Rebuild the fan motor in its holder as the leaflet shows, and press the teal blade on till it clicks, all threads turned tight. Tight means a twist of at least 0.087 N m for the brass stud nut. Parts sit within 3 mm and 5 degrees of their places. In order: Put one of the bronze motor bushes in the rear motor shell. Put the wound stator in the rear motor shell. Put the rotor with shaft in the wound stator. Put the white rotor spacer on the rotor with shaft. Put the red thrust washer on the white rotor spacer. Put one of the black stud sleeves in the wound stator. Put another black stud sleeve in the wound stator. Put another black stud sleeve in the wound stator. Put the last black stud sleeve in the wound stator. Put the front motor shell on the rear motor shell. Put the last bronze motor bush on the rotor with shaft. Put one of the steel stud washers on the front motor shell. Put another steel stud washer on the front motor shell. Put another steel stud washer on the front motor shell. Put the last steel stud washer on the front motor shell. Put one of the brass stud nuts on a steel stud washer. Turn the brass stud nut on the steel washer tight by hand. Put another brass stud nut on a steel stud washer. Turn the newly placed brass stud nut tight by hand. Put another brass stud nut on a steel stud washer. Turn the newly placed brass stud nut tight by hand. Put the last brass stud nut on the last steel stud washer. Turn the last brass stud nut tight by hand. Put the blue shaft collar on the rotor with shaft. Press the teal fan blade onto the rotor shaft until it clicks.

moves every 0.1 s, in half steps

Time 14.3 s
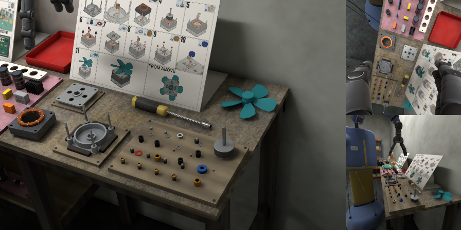C539 R417633515500600500526500597152t500408677i515590678m485590678e402522409

R497498501
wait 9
B500500505
B500500518
B500500534
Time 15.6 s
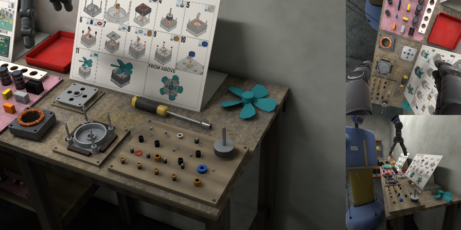C539 R416633518500600501524499597152t500408677i515590678m485590678e403522411

B500500549
B500500560
B500500566
B500500566
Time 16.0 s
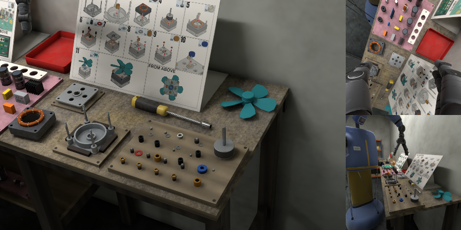C539 R405633539500600500507500600152t500408677i515590678m485590678e410522432

B500500560
B500500550
B500500536
B500500518
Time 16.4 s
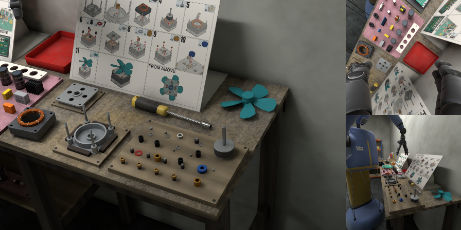C539 R393633556500600500493500600152t500408677i515590678m485590678e413522451

hold
hold
hold
hold
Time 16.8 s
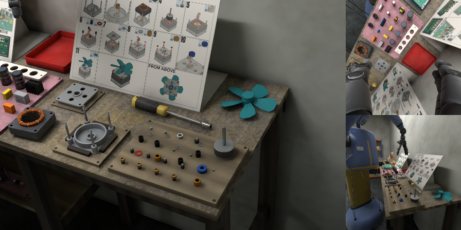C539 R391633557500600500491500600152t500408677i515590678m485590678e413522452

R508500489500496500500t500501500i500499500m500499500
R522500471500492500500t500510500i500490500m500490500
R537500452500490500500t500512500i500488500m500488500
R551502436500486500500t500511499i500489499m500489499
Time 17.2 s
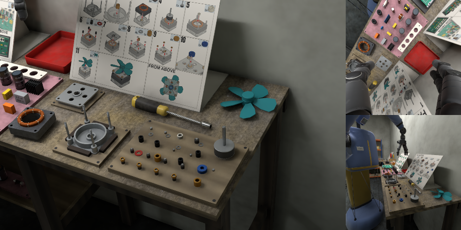C539 R396634552500600501487499599142t500417677i515581679m485581679e416522445

R561504426500482500500t500508499i500490499m500490499e521496425
R565504422500480500500t500507500i500489500m500489500e516494420
R567504418498480499500t500506500i500488500m500488500e514496419
R567504418498480499500t500506500i500488500m500488500e514498421
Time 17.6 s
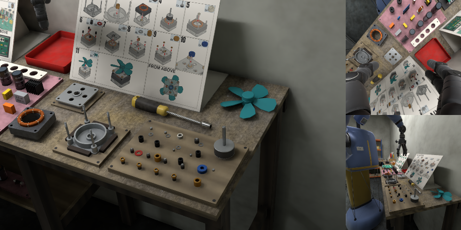C539 R409635537500600501474499597122t500426677i515570678m485570678e420521428

R567504418498478499500t500507500i500488500m500488500e512498420
R568504421500478500500t500508500i500488500m500488500e508500422
R568504421498480499500t500508500i500488500m500488500e504500425
R566504420498480499500t500509500i500488498m500488498e502500430
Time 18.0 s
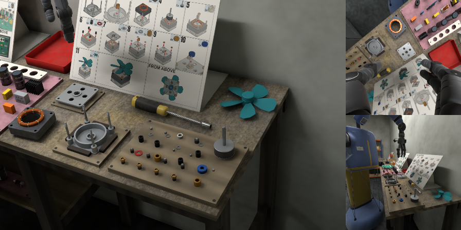C539 R424636520499600501459499591099t500434677i515555678m485555678e422521410

R566504420498480499500t500509500i500488493m500488493e501502432
R568504421498480499500t500510500i500488488m500488488e500502434
R568506421498480499500t500510500i500487485m500487485e498504437
R568506421498480499500t500510498i500489489m500489489e496504441
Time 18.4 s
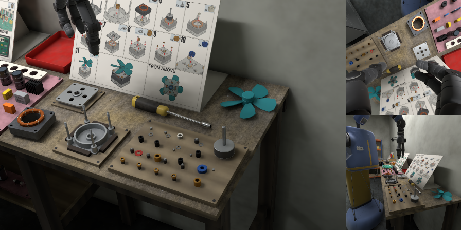C539 R442638500499600501444499583067t500447677i515537666m485537666e421521395

R568504421498480499500t500512491i500490494m500490494e495504443
R568502421498480499500t500512486i500491498m500491498e495504447
R566504420498480499500t500511484i500494499m500494499e494504449
R565504422498480499500t500510490i500494500m500494500e494504453
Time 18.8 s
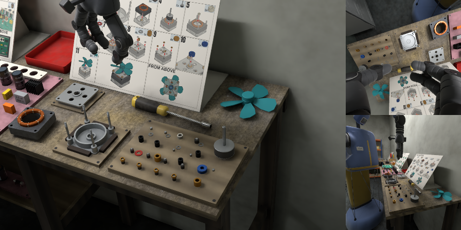C539 R457639482499600500432499573041t500462663i515526660m485526660e420522383

R563504427499482497500t500508495i500495500m500495500e492504459
R556502435499484497500t500507499i500495500m500495500
R546500445498486499500t500506500
R538500455498488499500t500506500
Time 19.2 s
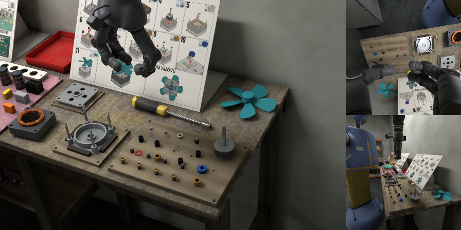C539 R469640469499600501424499565027t500471658i515521660m485521660e418522375

R527502467498490499500t500506500
R520500477t500505500
R513498484499496497500t500501499i500499499m500499499
R508498489t500502498i500497498m500497498
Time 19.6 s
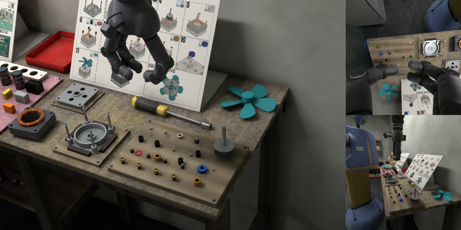C539 R476641461500600500420500559020t500477658i515520660m485520660e418523372

R504498493500498500500t500501500i500501500m500501500
R502498496500498500500i500501501m500501501
R501498498
R500498500
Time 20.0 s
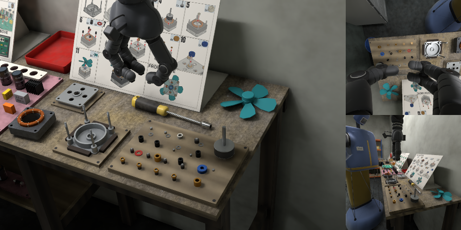C539 R477641460500600500419500558019t500478658i515520660m485520660e418523371

hold
hold
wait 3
R497494505
hold
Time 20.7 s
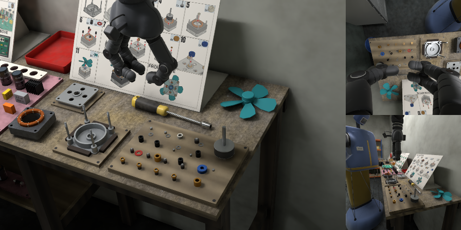C539 R477640460500600500419500558019t500478658i515520660m485520660e418523371

hold
R496498503
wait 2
R499504502500496500500
R500516500500492500500e508506507
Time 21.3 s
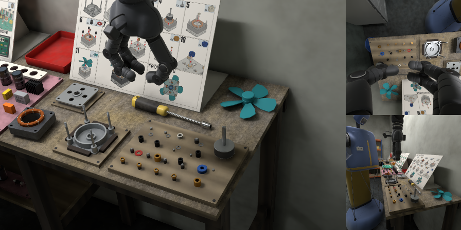C539 R477641460500600500419500558019t500478658i515520660m485520660e418523371

R501540498500488500500e514516508
R504564497500482500500
R505584496500476500500
R506596497500474500500
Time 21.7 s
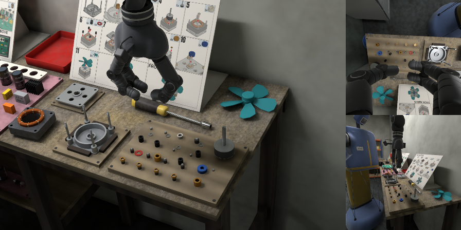C539 R478654459499600500411499546019t500478658i515520660m485520660e422529372

R506594497501474498500e538562498
R505588496501476498500e539574487
R502574496501480498500e533566490
R502564496501484498500
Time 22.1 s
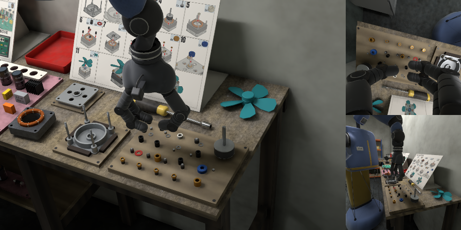C539 R480674458499600500405499530019t500478658i515520660m485520660e430542372

R500548500501486498500
R500536500500490500500
R500524500498494499500
R499516502
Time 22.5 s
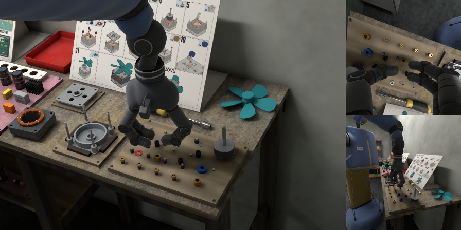C539 R480683458499600500402499522019t500478658i515520660m485520660e433547373

R499510502
R497506501
R497504501
hold
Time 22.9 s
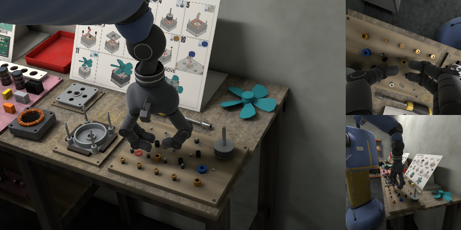C539 R480685458500600500402500522019t500478658i515520660m485520660e433548373

R499500502
hold
hold
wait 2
R497508501
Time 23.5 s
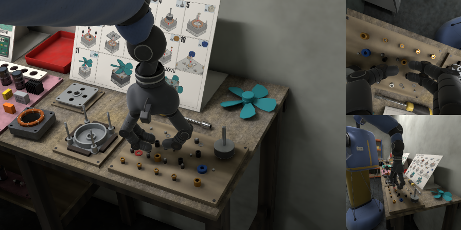C539 R481685458500600500402500522019t500478658i515520660m485520660e433549373

R496518500e510530490
R496520500e513540484
R497514501e511534488
R497508501500498500500e507522495
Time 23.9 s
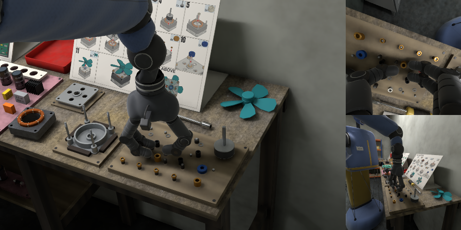C539 R480690457500600500402500522019t500478658i515520660m485520660e435555371

R498504504
R499502502
R499502502
hold
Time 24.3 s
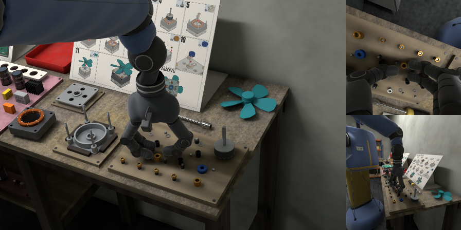C539 R480691458500600500402500521019t500478658i515520660m485520660e436556371

Rt500504500i500496500m500496500
Rt500505500i500495500m500495500
Ri500495500m500495500
Rt500504500i500495500m500495500
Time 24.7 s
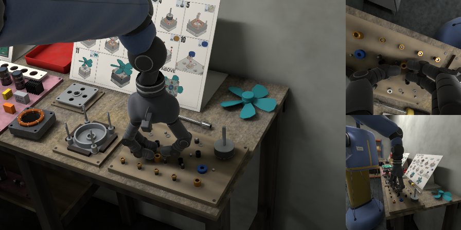C539 R480691458500600500402500521010t500483658i515515660m485515660e436556371

Ri500495500m500495500
Rt500503500i500495500m500495500
Rt500498500i500500499m500495500
R497498501t500500499i500498499m500499500
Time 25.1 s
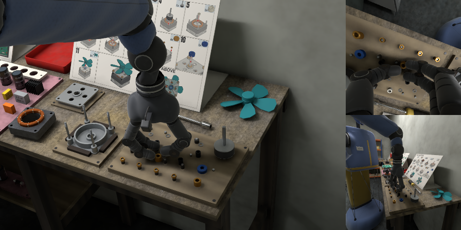C539 R480691458500600500402500521006t500483659i515514661m485510660e436556371

Rt500502498i500497498m500500499
Rt500504499i500496499m500499499
Rm500499499
Rt500503499
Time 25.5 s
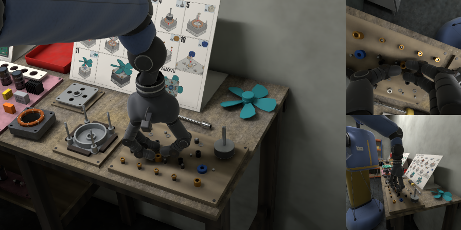C539 R480691457500600500402500521005t500484659i515514661m485509659e436556371

Ri500496498
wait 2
R499488502
R496478503
R486466508500502500500
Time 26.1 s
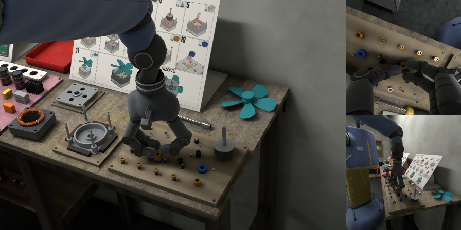C539 R480689458500600500402500521005t500484659i515514661m485509659e435555370

R474458515
R450456530500504500500
R426460544500504500500e493476512
R412462552500506500500e494474519
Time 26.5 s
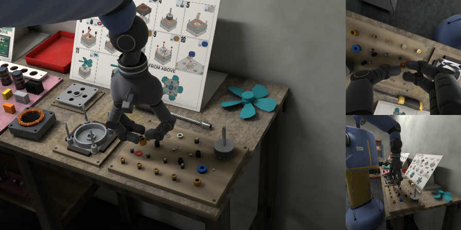C539 R470681463500600500403500524005t500484659i515514661m485509659e433549371

R409462555500506500500
R410466551499506502500
R417468548499506502500
R429472543e498484524
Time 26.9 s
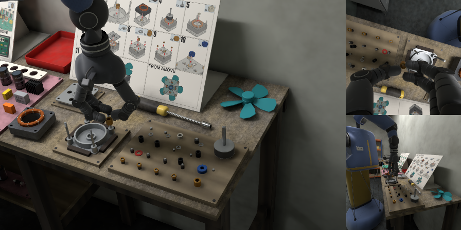C539 R451674474501600500404501528005t500484659i515514661m485509659e432544376

R441478536501504503500e498486524
R455488528e502496517
R466498520499502502500
R477506513
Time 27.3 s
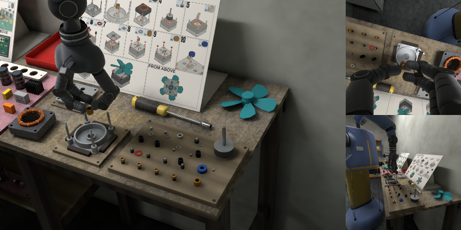C539 R441671479500600500405500530005t500484659i515514661m485509659e432542380

R486510508
R493510505502500501500
R496506503
R497502501
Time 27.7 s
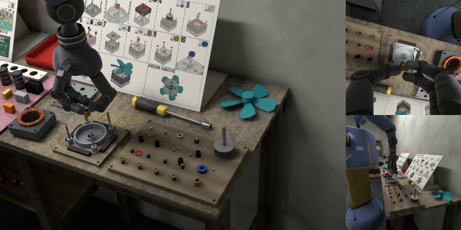C539 R439673480500600500405500531005t500484659i515514661m485509659e433544381

R497500501
R499500502
hold
hold
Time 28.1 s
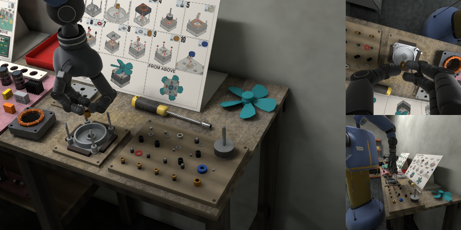C539 R439674480500600500405499531005t500484659i515514661m485509659e433544381

hold
hold
R496512503
R496528503
R497538501
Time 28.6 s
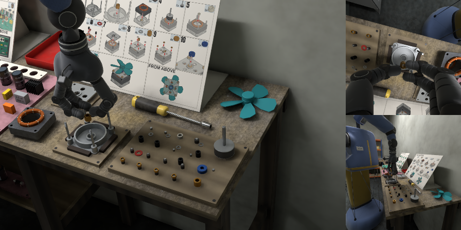C539 R439678480499600500405499531005t500484659i515514661m485509659e434546382

R497538501
R496532500
R495524502e506512506
R496516503e504510509
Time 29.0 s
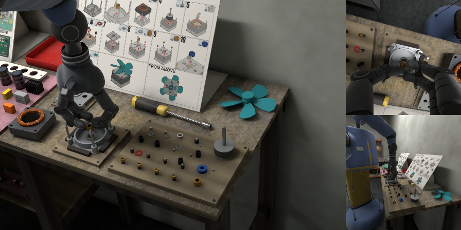C539 R439685480499600500405499531005t500484659i515514661m485509659e436551383

R498510504
R499508502
R500504500
R497502501
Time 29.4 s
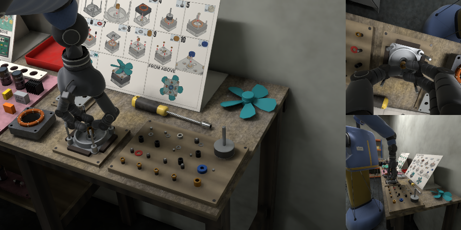C539 R439687480499600500405499531005t500484659i515514661m485509659e437552383

R497500501
hold
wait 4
R497500501
R496504503
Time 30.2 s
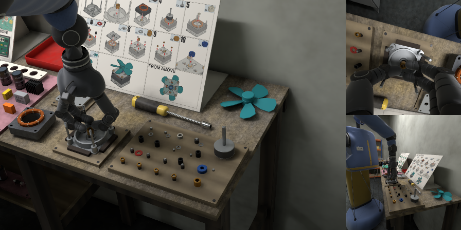C539 R439688480500600500405499531005t500484659i515514661m485509659e437552383

R496506503
R497504501
R497504501
R497504501
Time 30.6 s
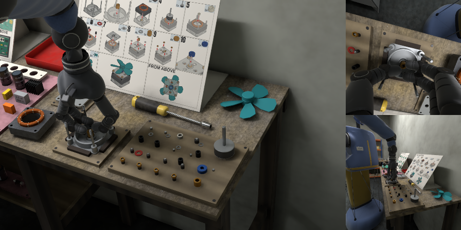C539 R439689480500600500405499531005t500484659i515514661m485509659e438554384

hold
R499502502
R499504502
R497504501
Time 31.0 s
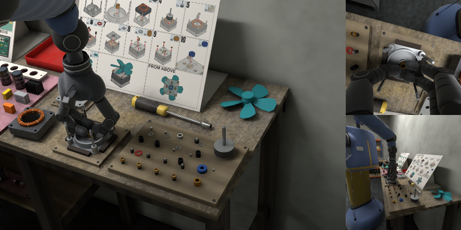C539 R439690480499600500405499531005t500484659i515514661m485509659e438554384

hold
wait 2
Rt500501499i500498499
R499496502t500499500i500499500
Rt500498500i500502500m500502500
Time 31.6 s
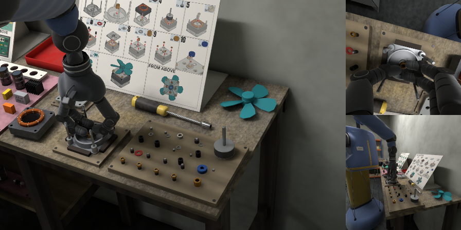C539 R439690480500600500405499531005t500483659i515513661m485509659e438555384

Rt500497500i500503500m500503500
Rt500496500i500506500m500508500
Rt500498500
Ri500502500m500506501
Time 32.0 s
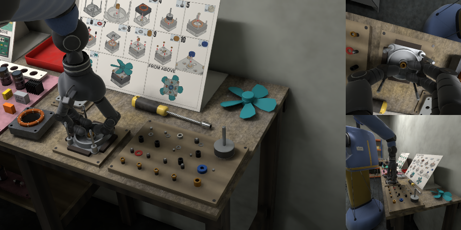C539 R439690480500600500405499531014t500480659i515518661m485515659e438555384

Ri500500499
R497496501
R497486501
R499472502
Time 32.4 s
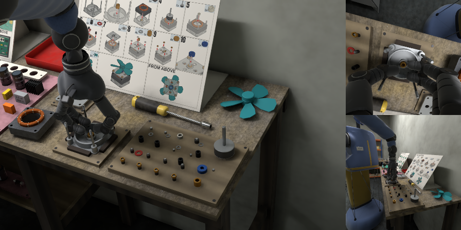C539 R439689480500600500405499531015t500480659i515518660m485518660e438554383

R498456504
R498448504e485466494
R498444504498500499500
R496448503
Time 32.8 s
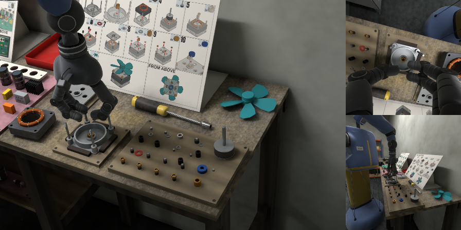C539 R439678480500600500405500531015t500480659i515518660m485518660e435547382

R488458505
R480468507t500497500i500504500m500504500
R464480517500502500500t500488501i500512500m500512500
R446490523t500483502i500520506m500520506
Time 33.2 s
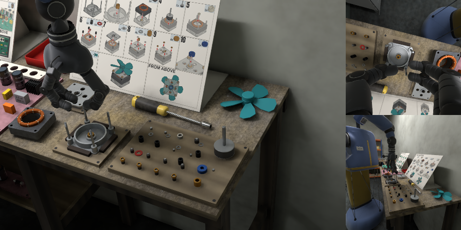C539 R433672482500600500405500531029t500473660i515525660m485525660e433543383

R430496528500502500500t500482511i500521516m500521516e503496524
R422500530500504500500t500476516i500526516m500526516e502496533
R420502529t500473513i500520509m500520509e505500537
R423502529499502502500t500480507i500518504m500518504e507502538
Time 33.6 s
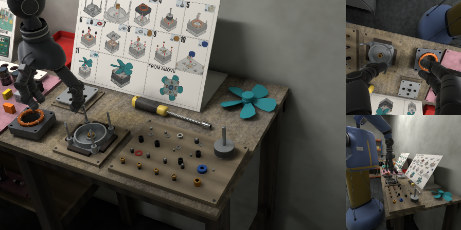C539 R417673488501600500406501533087t500444676i515553677m485553677e433541390

R428500527499502502500e508502536
R436500525i500506501m500506501e507504533
R448502520502502501500e504504527
R457506516
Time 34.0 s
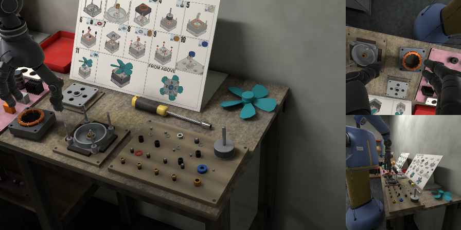C539 R404674492501600500406500535101t500438677i515561678m485561678e434541399

R466508513
R475510512499502502500
R485512508
R491512504
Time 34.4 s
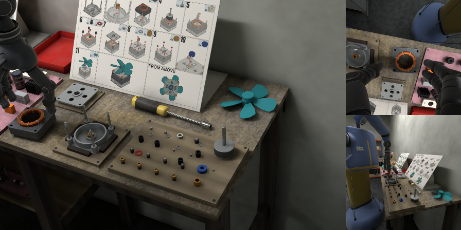C539 R400676494500600500407500536101t500438677i515561678m485561678e435543404

R495508502
R496506503
R496504503
R499504502
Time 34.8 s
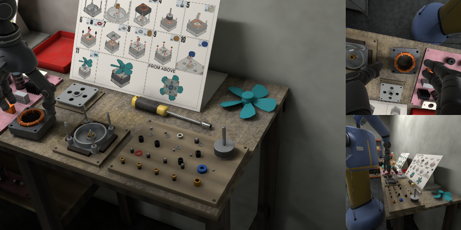C539 R399678494500600500407500536101t500438677i515561678m485561678e436544405

R499502502
hold
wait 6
R497500501
hold
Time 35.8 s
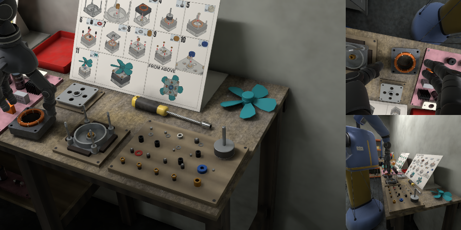C539 R400678494500600500407500536101t500438677i515561678m485561678e436545405

hold
hold
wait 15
R495514502
R491530504
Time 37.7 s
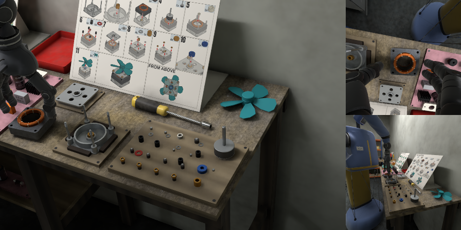C539 R399681494500600500407500536101t500438677i515561678m485561678e436546405

R491534504
R496530503e510522507
R497522501e507516504
R497516501e506514501
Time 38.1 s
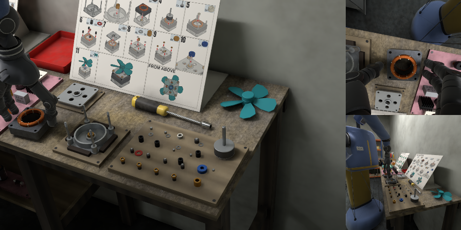C539 R398687495500600500407500536101t500438677i515561678m485561678e438550408

R497510501
R499508502
R499504502
R497502501
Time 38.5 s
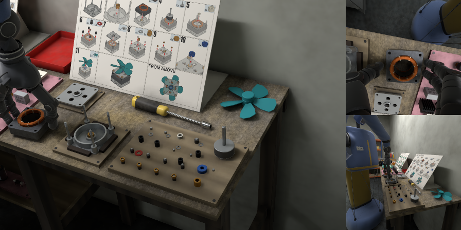C539 R399689495500600500407500536101t500438677i515561678m485561678e439552409

Rt500507500i500496500m500496500
Ri500495500m500495500
Ri500495500m500495500
Rt500501500i500495500m500495500
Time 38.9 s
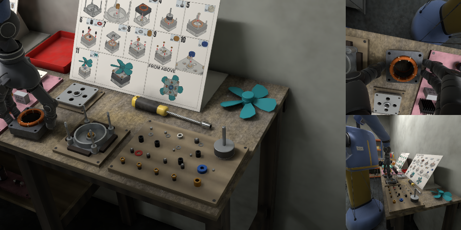C539 R398689494500600500407500536090t500444677i515557678m485557678e439552409

Ri500495500m500495500
Rt500501500i500495500m500495500
Rt500502500i500499500m500495500
Rt500504500m500501500
Rt500504500m500501500
Rt500501500i500499500m500499500
Rt500510499i500491499m500489499
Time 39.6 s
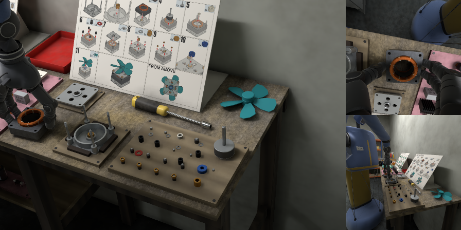C539 R398689494500600500407500536084t500447677i515553678m485553678e439552409

Rt500521497i500482498m500481498
Rt500529495i500476497m500475497
Rm500477497
Rt500530495i500475497m500475497
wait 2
R499486502
R499476502
R499462502
